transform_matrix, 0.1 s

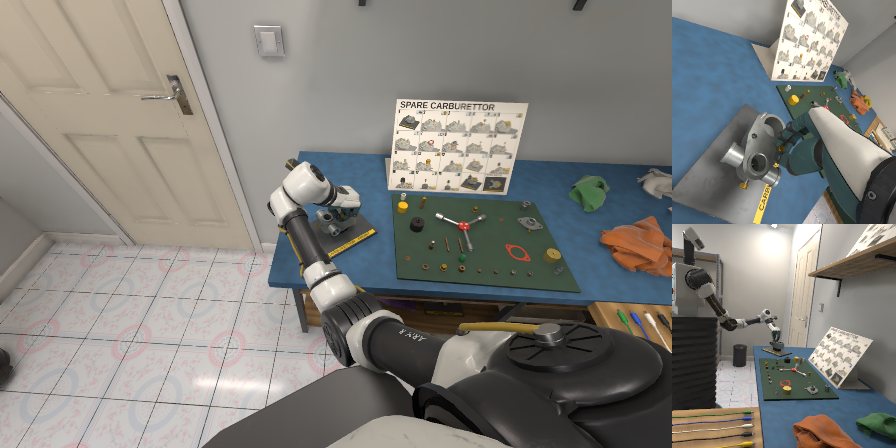R 540 -284 105, 2 -3 -100, 16 -99 4, 2, tips 14 38 124, 24 56 126, 6 54 124, -10 43 56, -22 41 51. Base. Head -26 49. Camera 68 -36 694, 58 -28 -76, -43 -90 0
matrix: 0.987 0.159 0.019 0.540 0.160 -0.986 -0.035 -0.284 0.014 0.038 -0.999 0.105; gripper: 0.002; thumb: 0.014 0.038 0.124; index: 0.024 0.056 0.126; middle: 0.006 0.054 0.124; ring: -0.010 0.043 0.056; little: -0.022 0.041 0.051
base: 0.000 0.000 0.000
head: -0.448 0.851

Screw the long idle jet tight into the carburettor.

matrix: 0.956 -0.293 -0.014 0.541 -0.293 -0.955 -0.044 -0.285 0.000 0.046 -0.999 0.105; gripper: 0.000; thumb: 0.018 0.052 0.119; index: 0.022 0.047 0.123; middle: 0.005 0.050 0.123; ring: -0.011 0.043 0.055; little: -0.021 0.041 0.051
head: -0.446 0.851
